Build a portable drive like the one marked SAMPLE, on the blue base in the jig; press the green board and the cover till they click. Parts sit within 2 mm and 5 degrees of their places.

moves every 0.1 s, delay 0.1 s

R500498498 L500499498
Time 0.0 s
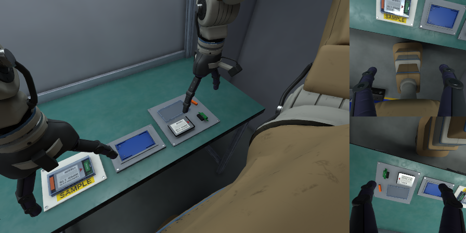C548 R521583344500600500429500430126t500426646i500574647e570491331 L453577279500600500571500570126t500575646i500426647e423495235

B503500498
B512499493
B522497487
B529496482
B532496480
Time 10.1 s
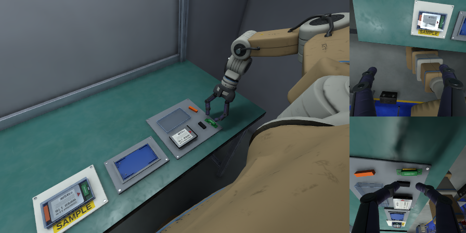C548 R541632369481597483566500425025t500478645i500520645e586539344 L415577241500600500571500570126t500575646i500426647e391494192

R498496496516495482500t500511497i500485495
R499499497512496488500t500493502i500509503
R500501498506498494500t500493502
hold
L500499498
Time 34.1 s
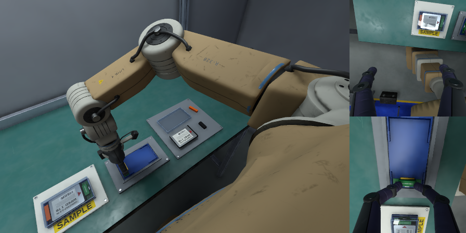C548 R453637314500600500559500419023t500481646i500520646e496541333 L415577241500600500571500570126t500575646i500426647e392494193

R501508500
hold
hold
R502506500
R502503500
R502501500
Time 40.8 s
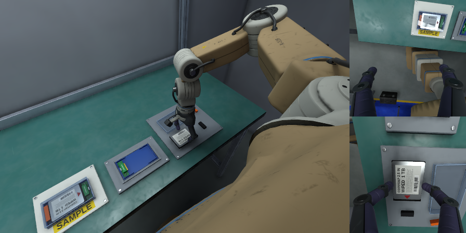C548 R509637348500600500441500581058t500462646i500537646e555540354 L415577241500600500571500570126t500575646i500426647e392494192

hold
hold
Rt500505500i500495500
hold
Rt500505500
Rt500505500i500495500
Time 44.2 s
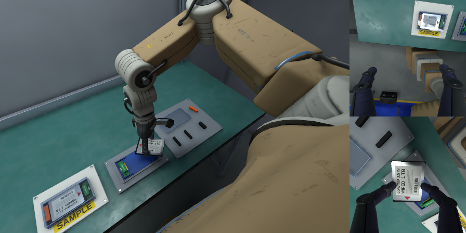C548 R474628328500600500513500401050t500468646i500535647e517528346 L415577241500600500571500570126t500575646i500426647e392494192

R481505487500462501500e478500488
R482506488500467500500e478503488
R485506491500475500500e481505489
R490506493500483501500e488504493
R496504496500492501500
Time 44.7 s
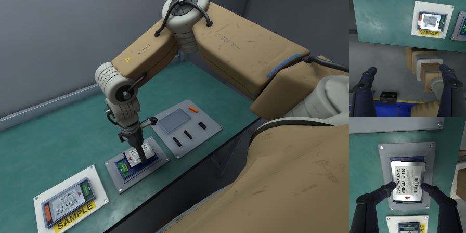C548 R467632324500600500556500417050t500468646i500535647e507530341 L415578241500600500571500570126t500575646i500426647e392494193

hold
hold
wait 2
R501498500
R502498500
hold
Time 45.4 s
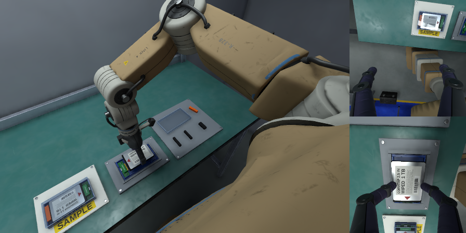C548 R466633324500600500558500419050t500468646i500535647e507531341 L415578241500600500571500570126t500575646i500426647e392494193

hold
hold
R502502500
R502505500501499500500
R502507500
R502507499500499499500
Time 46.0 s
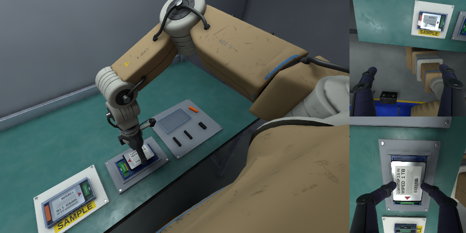C548 R467635324500600501559501419050t500468646i500535647e507532341 L415578241500600500571500570126t500575646i500426647e392494193

R502506499
R501504500
R501503500
R501502499
hold
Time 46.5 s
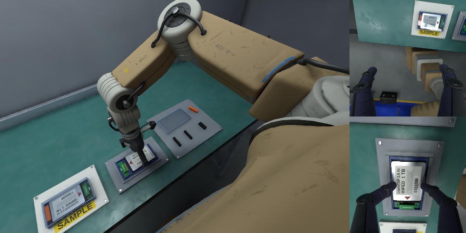C548 R467638324501600500559500419050t500469646i500535647e506535340 L415578241500600500571500570126t500575646i500426647e392494193

hold
R500499499
R499499498
R498499497
R497499497
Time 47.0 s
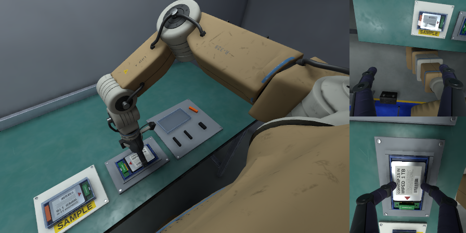C548 R466638323501600500559500419050t500469646i500535647e505535340 L415578241500600500571500570126t500575646i500426647e392494193

R497499497
R498499497
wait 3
Rt500512497i500480495
Rt500504499i500489498
Rt500495500i500500499
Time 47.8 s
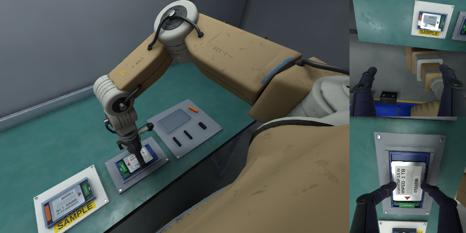C548 R465638322501600500559500419050t500468646i500535647e504535339 L415578241500600500571500570126t500575646i500426647e392494193

Rt500492500i500504500
Rt500492500i500505500
Rt500495500
Rt500499500
hold
hold
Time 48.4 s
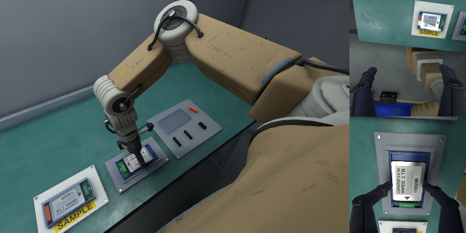C548 R465638322501600501559500419062t500461646i500539646e504535339 L415578241500600500571500570126t500575646i500426647e392494193

hold
R503492502t500512500i500488500
R506484506t500504500i500495500
R515479515500499500500t500503500
R525478526500498500500t500505500i500495500
R533481536500497500500t500505500i500495500
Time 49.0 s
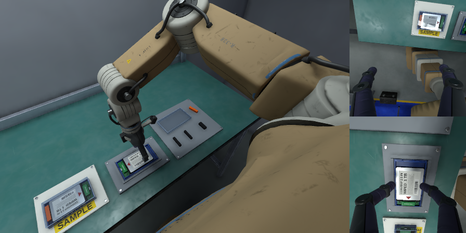C548 R471631329500600501560500420049t500467646i500533647e512529344 L415578241500600500571500570126t500575646i500426647e392494193

R538485542500496500500t500505500i500495500
R540490544500495500500t500504499i500495499
R540494544500495499500t500509498i500487497e543502513
R540496546500495499500t500500501i500499500e543509511
R541498546500495500500t500498501e542510508
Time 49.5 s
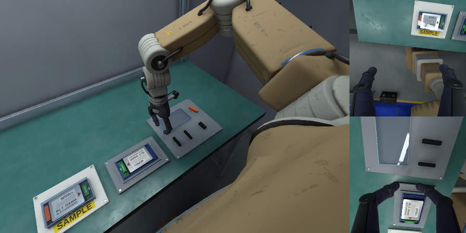C548 R493625356500600500568500426031t500475646i500522646e537526352 L415577241500600500571500570126t500575646i500426647e392494192

R541499546500495500500e536511505
R541501545501494499500
R540503545501495499500t500499500e523510501
R538505543501495500500e517510500
R535507539501496500500e512511501
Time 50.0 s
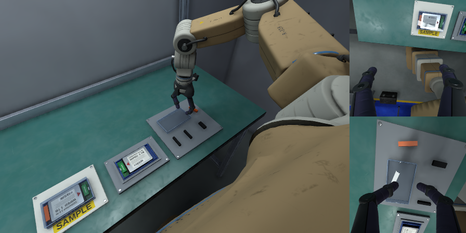C548 R513627378500600499574500433037t500473646i500526646e554531353 L415576241500600500571500570126t500575646i500426647e392494192

R530507534501497500500e505514501
R522508524501498499500
R515507515
R506502507
hold
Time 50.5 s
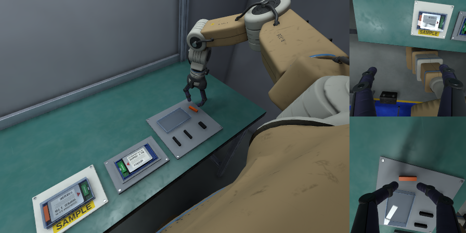C548 R523631390500600500576499435038t500472646i500526646e555536354 L415577241500600500571500570126t500575646i500426647e392494192

hold
hold
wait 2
R499498497
hold
hold
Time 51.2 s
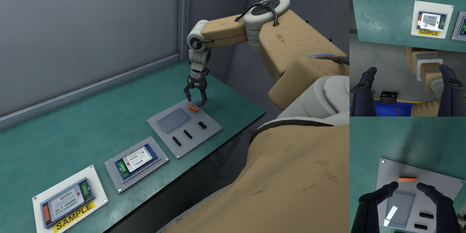C548 R523631390500600500576500435038t500472646i500526646e555536354 L415577241500600500571500570126t500575646i500426647e392494192

R500498498
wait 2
R500503498500499500500
R500508497500498500500
R500510497
R500511497501499501500
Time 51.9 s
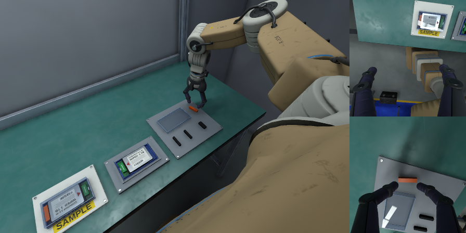C548 R523635389501600500577499436038t500472646i500526646e554538354 L415577241500600500571500570126t500575646i500426647e392494192

R500509498
R500506498
R500503498
hold
R500499499
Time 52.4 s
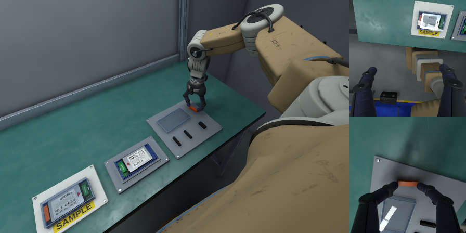C548 R523638389500600500577501437038t500472646i500526646e555540354 L415577241500600500571500570126t500575646i500426647e392494192

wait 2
Rt500505500i500496500
hold
Rt500505500i500495500
Rt500505500i500495500
Rt500502500i500499500
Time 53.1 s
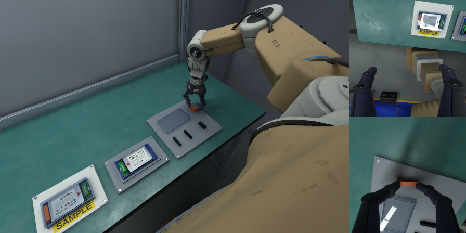C548 R523638390500600501577501437030t500477647i500524647e554540354 L415577241500600500571500570126t500575646i500426647e392494192

Rt500504499i500495499
Rt500507497i500490497
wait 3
R499491496
R496483492
R487478482500501500500
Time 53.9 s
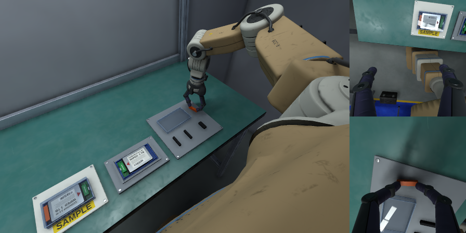C548 R522636389500600501577501437030t500477646i500524647e556538354 L415577241500600500571500570126t500575646i500426647e392494192

R479477472500503500500
R471479461500504500500
R466484455499505500500
R464490453499506499500
R463494452499507499500e470496501
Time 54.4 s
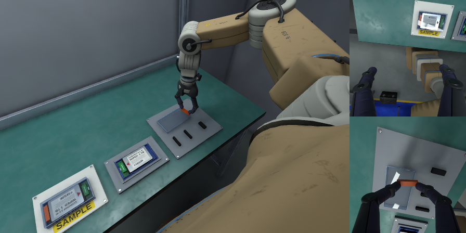C548 R506626368500600501572501430030t500477646i500524647e553534354 L415577241500600500571500570126t500575646i500426647e392494192

R462497451499507500500e466496500
R463499451499507501500
R464501451499506500500
R464503452499506500500
R466506456500505500500
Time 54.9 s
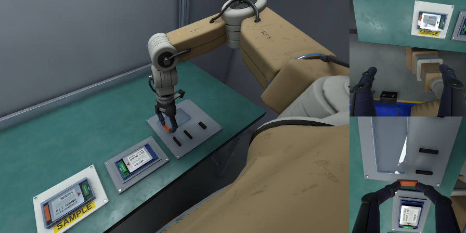C548 R488627345500600501564500423030t500477646i500524647e532535352 L415577241500600500571500570126t500575646i500426647e392494193

R472508462500504501500
R480507472499503501500
R488506482
R494503491
R499500497
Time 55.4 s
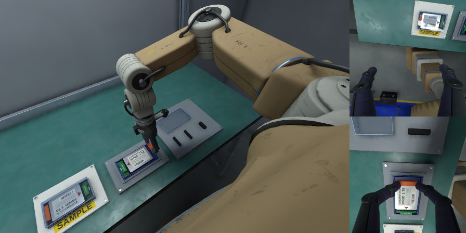C548 R476631330500600500559500420030t500477646i500524647e520539349 L415577241500600500571500570126t500575646i500426647e392494193

hold
hold
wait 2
R501499500
R502499501
hold
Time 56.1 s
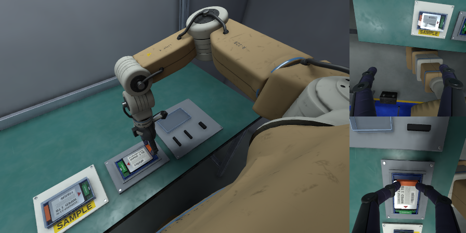C548 R476631330500600500560500420030t500477646i500524647e521539349 L415577241500600500571500570126t500575646i500426647e392494193

hold
hold
R501502499
R501505499
R500506499500501500500
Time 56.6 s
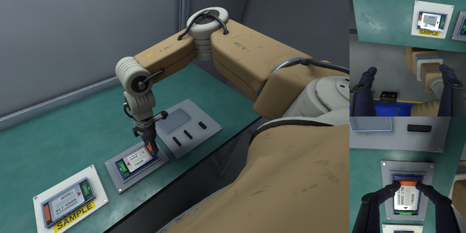C548 R476633330500600500559500420030t500477646i500524647e520540349 L415577241500600500571500570126t500575646i500426647e392494193

R500506499
R501505499
R501505499
R501504499501500500500
R501502499
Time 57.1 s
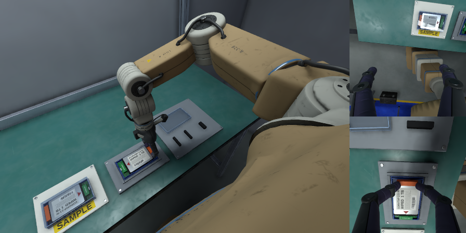C548 R476636330500600500559500419030t500477646i500524647e520542348 L415577241500600500571500570126t500575646i500426647e392494193

R501500499
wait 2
Rt500507498
Rt500503499i500494498
Rt500497500i500501500
Rt500492500i500506500
Rt500492500i500508500
Ri500506500
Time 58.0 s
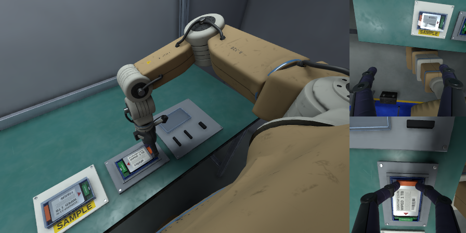C548 R476637330500600501559501419037t500472646i500526647e520542348 L415577241500600500571500570126t500575646i500426647e392494193

hold
hold
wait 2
R502491501t500488500i500512500
R504482504
R509476515e513481505
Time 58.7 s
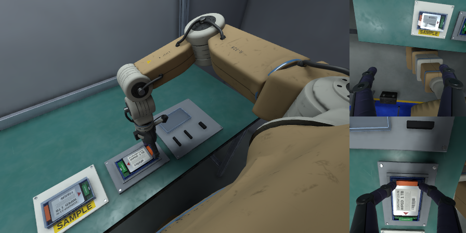C548 R477634331500600501559501419056t500463646i500535647e521540349 L415577241500600500571500570126t500575646i500426647e392494193

R516474527500499500500e520472506
R523479538499498499500e527476507
R527486547499498499500
R530494553500498500500
R530501551501497500500
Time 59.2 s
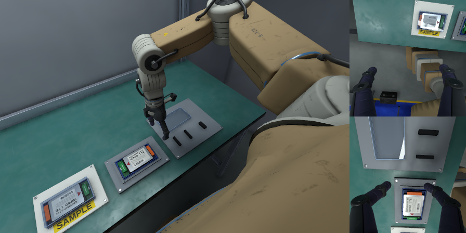C548 R489624353500600500561500421069t500457646i500542647e537531353 L415577241500600500571500570126t500575646i500426647e392494192

R527506547
R522510539501499500500
R516511527501499500500
R510510516
R505505507
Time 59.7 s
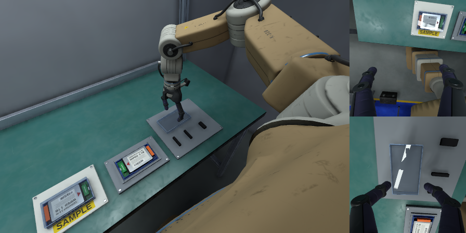C548 R499630372500600500563500423069t500457646i500542647e543534354 L415577241500600500571500570126t500575646i500426647e392494192

hold
hold
hold
R500498499500500500500
hold
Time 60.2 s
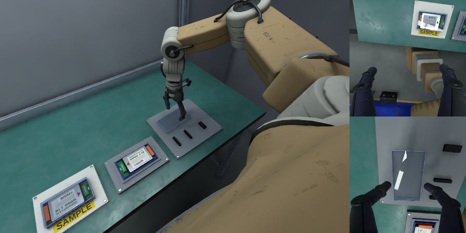C548 R499630372500600500563500423069t500457646i500542647e543534354 L415577241500600500571500570126t500575646i500426647e392494192

R500501498
R500506498
R500510499
R500511499500499500500
R500511498
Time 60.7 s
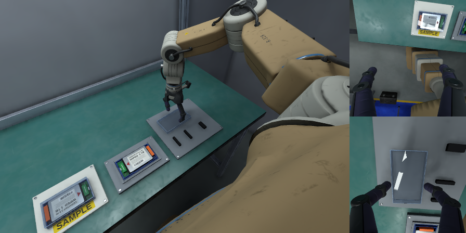C548 R499635372500600500564500423069t500457646i500542647e542537354 L415577241500600500571500570126t500575646i500426647e392494192

R500508498
R500505499
hold
R500500498
hold
hold
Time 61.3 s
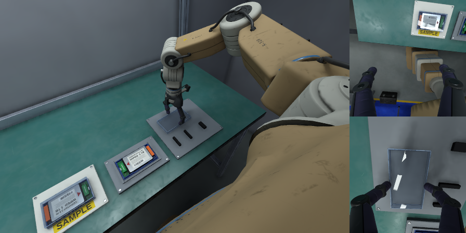C548 R499638372500600500564500423067t500458646i500542646e541539354 L415577241500600500571500570126t500575646i500426647e392494192

Rt500505500i500495500
hold
Rt500505500
Rt500505500i500495500
R501499499t500505500
Rt500505500i500495500
Rt500505500i500500501
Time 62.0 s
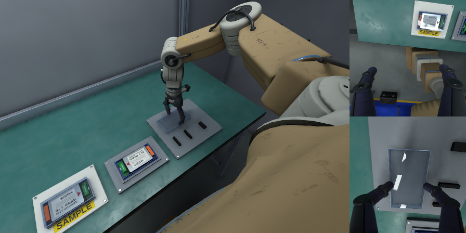C548 R499638372500600500564500423060t500463646i500540646e541539354 L415577241500600500571500570126t500575646i500426647e392494192

Rt500501500i500499500
Rt500505499i500492499
Rt500509498i500485498
Rt500512497i500481497
Rt500512498
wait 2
R499492497
R497483493
R490477483500501500500
R482474472
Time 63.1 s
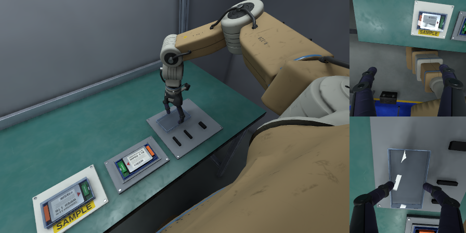C548 R498633370500600500564500423060t500463646i500540646e542536354 L415577241500600500571500570126t500575646i500426647e392494192

R473477461500501500500
R469483454
R466489449499502500500
R465494449
R466499449500502499500e455497486
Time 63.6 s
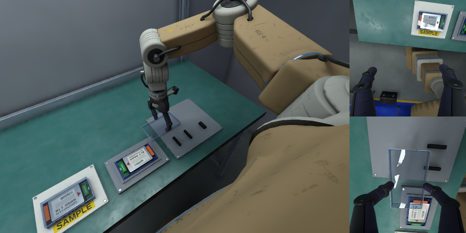C548 R483625348500600500561500421060t500463646i500540646e529533351 L415577241500600500571500570126t500575646i500426647e392494192

R466501450e453494482
R470504454499501500500e459499481
R474507460499501501500
R482508471
R489506482
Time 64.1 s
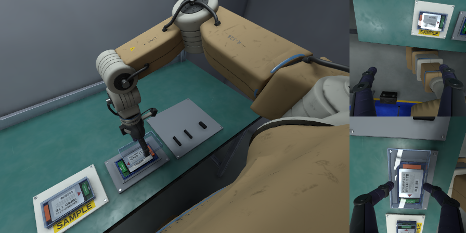C548 R466627325501600500560500420060t500463646i500540646e509533342 L415577241500600500571500570126t500575646i500426647e393494193

R495504491
hold
hold
hold
R502502500
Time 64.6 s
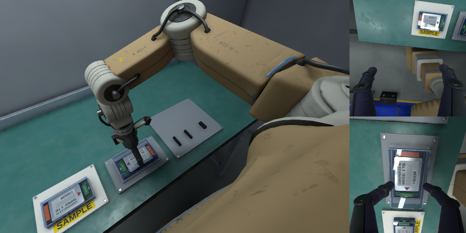C548 R464629321500600500560500420060t500463646i500540646e507534341 L415577241500600500571500570126t500575646i500426647e392494192

R502506500500501500500
R502508501
R502507501
R502506500
R501505499
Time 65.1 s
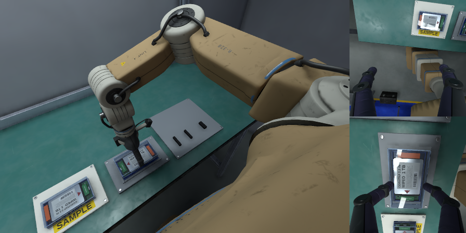C548 R464633322500600500559500419060t500463646i500540646e507537341 L415577241500600500571500570126t500575646i500426647e392494192

R501504499
R501503499
R501501500
R501500500
hold
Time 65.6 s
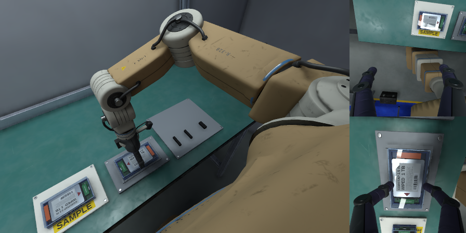C548 R464635322500600500559500419060t500463646i500540646e506539341 L415577241500600500571500570126t500575646i500426647e393494192

hold
R501501500
R501503500
R502504500
R502506500
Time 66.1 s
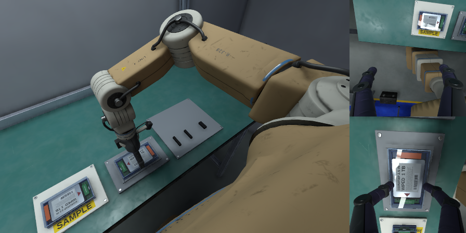C548 R464636322500600500559500419060t500463646i500540646e506539341 L415577241500600500571500570126t500575646i500426647e392494193

R502508500
R502509500
hold
hold
R502505499
R502503499
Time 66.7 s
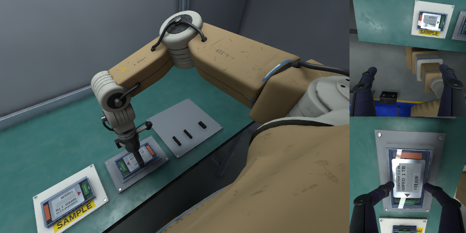C548 R464636322501600500559499419060t500464646i500541646e506539341 L415577241500600500571500570126t500575646i500426647e392494193

R502500499
R502498499
hold
R502498500
hold
